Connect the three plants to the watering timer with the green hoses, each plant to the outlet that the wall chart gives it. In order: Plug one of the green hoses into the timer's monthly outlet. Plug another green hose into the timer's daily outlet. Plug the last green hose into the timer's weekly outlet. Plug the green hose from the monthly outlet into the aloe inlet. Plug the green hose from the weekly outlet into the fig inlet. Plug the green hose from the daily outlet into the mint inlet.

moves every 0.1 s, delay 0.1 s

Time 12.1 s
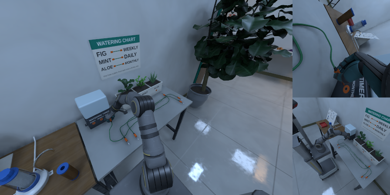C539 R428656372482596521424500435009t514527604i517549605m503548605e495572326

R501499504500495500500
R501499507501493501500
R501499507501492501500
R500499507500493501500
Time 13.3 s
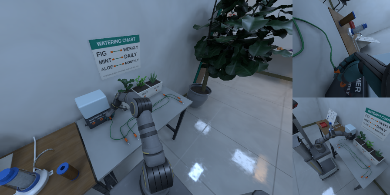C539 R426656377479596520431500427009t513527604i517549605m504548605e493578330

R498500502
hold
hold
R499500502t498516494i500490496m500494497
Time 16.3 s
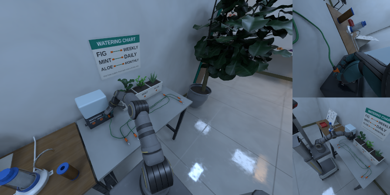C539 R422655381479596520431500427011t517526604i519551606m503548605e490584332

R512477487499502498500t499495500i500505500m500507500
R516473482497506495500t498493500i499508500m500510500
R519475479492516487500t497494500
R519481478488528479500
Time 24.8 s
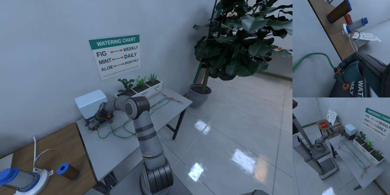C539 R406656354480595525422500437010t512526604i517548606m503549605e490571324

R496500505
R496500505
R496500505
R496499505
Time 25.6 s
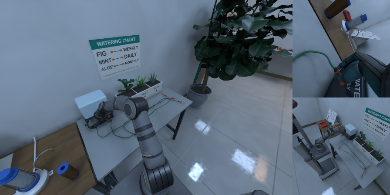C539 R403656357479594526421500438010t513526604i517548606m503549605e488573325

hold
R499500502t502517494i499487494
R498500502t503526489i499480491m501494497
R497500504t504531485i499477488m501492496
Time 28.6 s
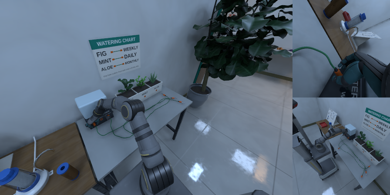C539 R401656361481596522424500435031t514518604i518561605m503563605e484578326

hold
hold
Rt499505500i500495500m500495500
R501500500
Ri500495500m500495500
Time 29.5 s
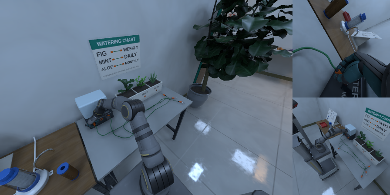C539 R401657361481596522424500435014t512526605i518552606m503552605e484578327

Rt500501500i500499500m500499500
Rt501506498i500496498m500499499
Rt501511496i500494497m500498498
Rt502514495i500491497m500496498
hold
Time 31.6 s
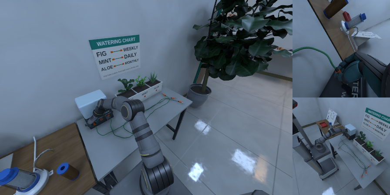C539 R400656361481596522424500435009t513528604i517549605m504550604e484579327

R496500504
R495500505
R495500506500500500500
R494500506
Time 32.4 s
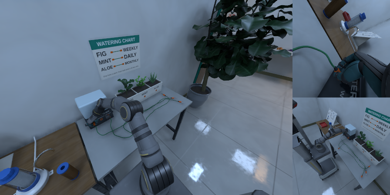C539 R399656362482596521424500435008t516528604i520549605m503549604e482580328

hold
R499500500
R503500497
R503500496
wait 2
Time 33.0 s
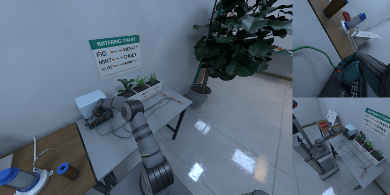C539 R400656361481596522424500435008t514528604i519549605m503549604e484579327

hold
R500500499t503524489i498485493m501493497
R500499500t501509497i499495498m500497499
Rt500499500i500501500m500501500
R501497499t500499500i499501500
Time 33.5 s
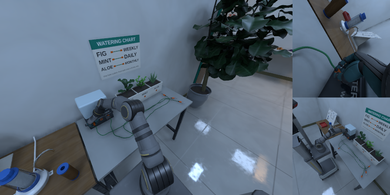C539 R400656361481596522424500435010t515527604i520550605m502549604e484579327

R503491496t500499500i500502500m500502500
R507484493t500499500i500502500m500503500
R514477489499502499500t500495500i500506500m500506500e509477486
R521474486497506496500t499493500i499508500m500508501
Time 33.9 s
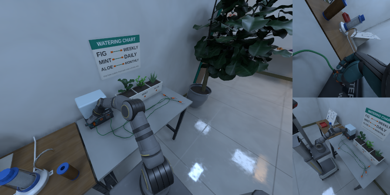C539 R401653360482596522424500435014t514525604i520552605m502552604e485577326

R527476485491516488500m501506501
R530480486486528480500t499497500i499504500
R533487490482539473500
R534491492482547470500m500501500
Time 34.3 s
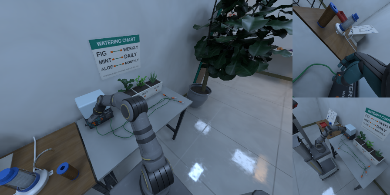C539 R411645354500599513412506453027t513519604i518559605m503559605e487567318

R535495495484552469500i499500500
R536497496488555469500
R538499497492557471500
R539500497496557473500
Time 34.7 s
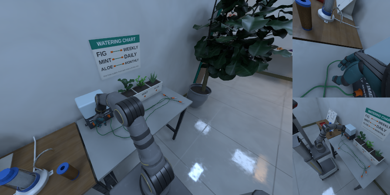C539 R424644351534592484407536506028t513519604i518560605m503560605e484562310

R541501498500558475500
R542502498503558476500
R544503498508559477500
R545503498512559478500
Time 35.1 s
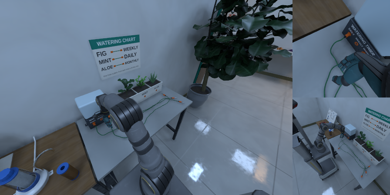C539 R439644350539581456445559560028t513519604i517560605m503560605e483559303

R547504497516558480500
R548504497519557482500
R549505497523555484500
R549507496526553485500
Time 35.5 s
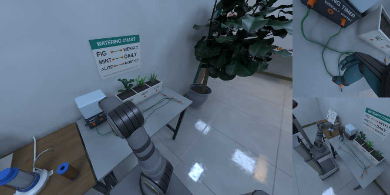C539 R452645348526582448503553585028t513519604i517560605m503560605e484556296

R547509495528549486500
R544510495529544488500
R539512496527536490500
R533514497523529492500
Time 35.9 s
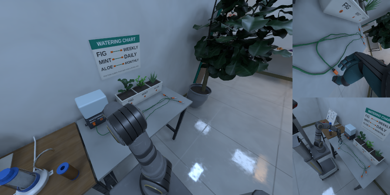C539 R469648347512594468565517574028t513519604i517560605m503560605e486553290

R524516498517521494500
R516516499512514496500
R509512499507507498500
hold
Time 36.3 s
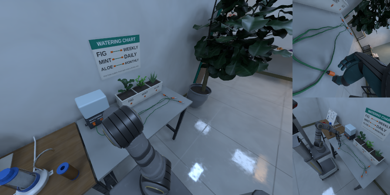C539 R477653347512598483581500559028t513519604i517560605m503560605e484554289

hold
hold
hold
R504506501500488500500
R508512500500477500500
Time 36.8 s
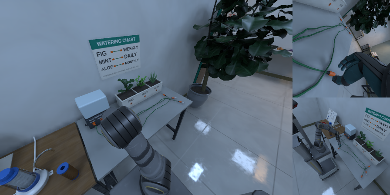C539 R478655347513598486582497557028t513519604i517560605m503560605e483554289

R511518499500469500500
R511520498500470500500
R508522499500478500500
R504522499499487500500
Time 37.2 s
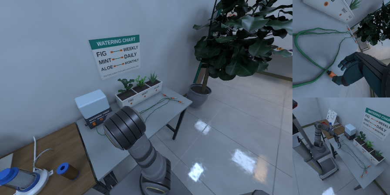C539 R481660347517598490562497579028t513519604i517560605m503560605e486553287

R502518500
R501512501
R500506501
R499502501
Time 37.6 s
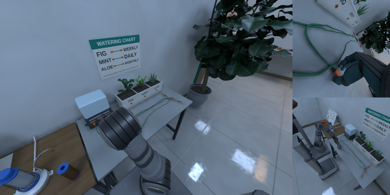C539 R483666346518598491552498585028t513519604i517560605m503560605e482555288

R497501502
R497501502
R497501502
Ri501500500
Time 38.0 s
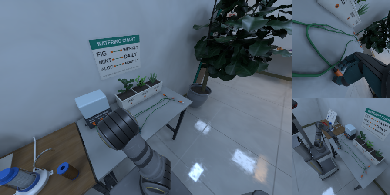C539 R482667347518598492552498585028t512519604i517559605m503560605e481555288

hold
hold
R499501501t501502500i500498500m500498500
Rt501505500i500496500m500495500
hold
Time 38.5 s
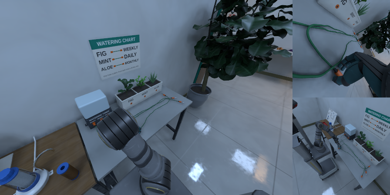C539 R481667347518598492552498585028t512519604i518559605m503559605e481555288

Rt500505500i500495500m500495500
Rt500504500i500495500m500495500
Rt500504500i500495500m500495500
Rt500504500i500494500m500495500
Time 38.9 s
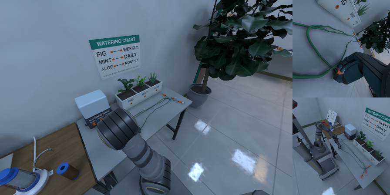C539 R481667347518598492553498585018t513524604i518557606m503553605e480555288

Rt500499500i500493500m501500500
Ri500492499
R500501499i500491499
R499496499i500490499
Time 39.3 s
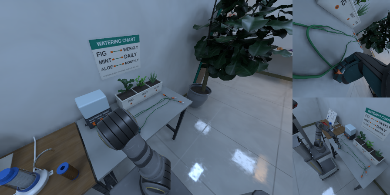C539 R481667347518598492553497585015t513524605i517552606m504552605e481555288

R497488500499499500500m499500500
R491478502498497500500t500505499i500497498m499499499
R484472503495493500500t501511497i500496497m500497499
R476473505487484500500t502517495i500493496m500496498
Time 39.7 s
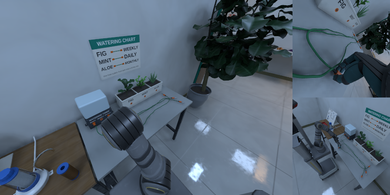C539 R480662347518598491551499586013t512523605i518547606m503551605e484554288

R470477507480474499500i499491497m500496499
R466482508475464500500t502513496
R464485508473457501500i499490496
R464489508474452503500
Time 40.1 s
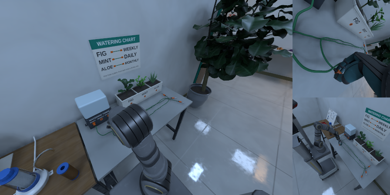C539 R470654349524594475522520596010t513527604i517549606m503550605e490552288

R465491508476450505500t501513496
R466494507479448507500
R466495506482447509500
R467496506485446511500
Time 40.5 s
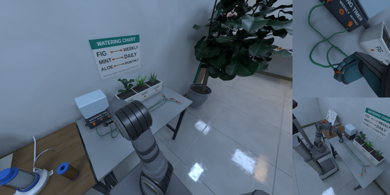C539 R458651351537587468466545583010t513527604i518548605m503550605e490553293

R467497506488446513500
R468498505492446515500
R468499505495446517500
R469500505499446519500
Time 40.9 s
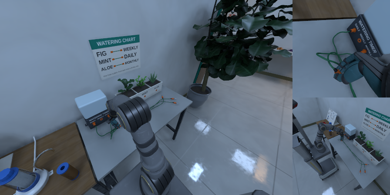C539 R448650353541589479424546545010t513527604i518548605m503550605e490555300

R469501506502447521500
R469502507505449523500
R469503508508451525500
R469505509510455525500
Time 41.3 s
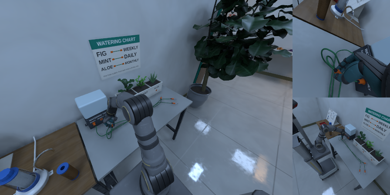C539 R435651356522597504404523482010t513527604i518548605m503550605e492558308

R470507510511460524500
R472509511510468521500
R474510512509476517500
R478510513506486511500
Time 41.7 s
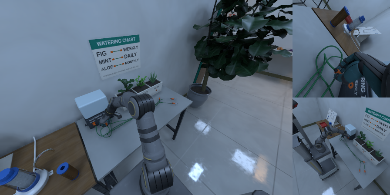C539 R424653359490598519419503442010t513527604i518548605m503550605e494565318

R482510511
R490507508501498502500
hold
R499501501
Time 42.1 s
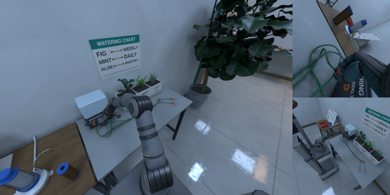C539 R418656363482596521424500435010t512527604i518548605m503550605e493571324

hold
hold
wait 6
R500500501500502500500
R499500502500505500500
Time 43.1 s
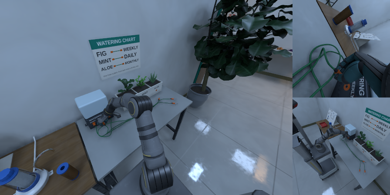C539 R418656363481596521424500435010t512527604i518548605m503550605e493571325

R499500503500508500500
R499500503500509500500
R498500504500507500500
R497500504
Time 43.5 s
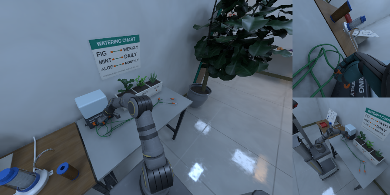C539 R417656364483596523420500440010t512527604i518548605m503550605e493570324

R496500505
R496500505
R496500505
R496499505
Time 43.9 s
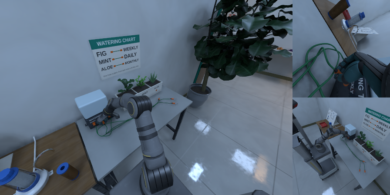C539 R416657365484596523417500444010t512527604i518548605m503550605e492571324

R496499505
R496498505
hold
hold
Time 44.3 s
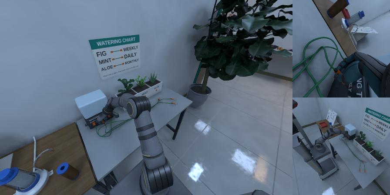C539 R415656367484596523417500444010t512527604i518548605m503550605e491572325

hold
hold
R499500502t502516495i499488496m501495498
R499500503t503526489i498481492m501492496
R498500504t504531485i498478489m501490495
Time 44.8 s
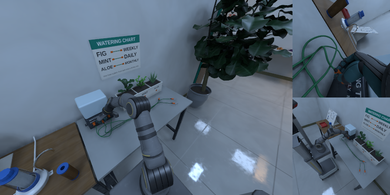C539 R415656367484596523417500444010t513527604i518548605m503550605e490573325

R497500505i497477489m500490495
R495499507t504531485
R494499508
R493499510i497477488
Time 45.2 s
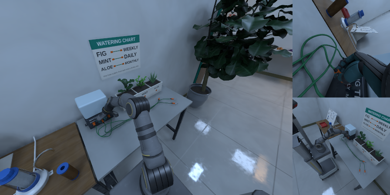C539 R414656369484596523417500444009t513528604i519548606m504550605e490574326

R492500511
R491500513
R491501513
R493500510
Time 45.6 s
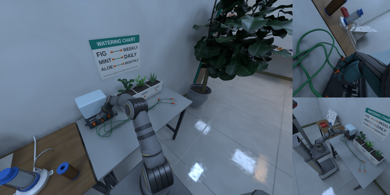C539 R411656371484596523418500443009t514528604i519548606m503549604e488576327

hold
hold
hold
R501500502
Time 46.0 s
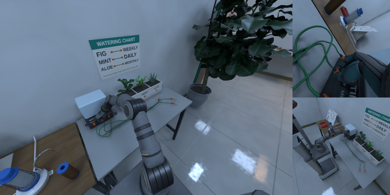C539 R410656372484596523418500443009t516527604i519548606m503549604e486578328

R504500498
R504501498
hold
hold
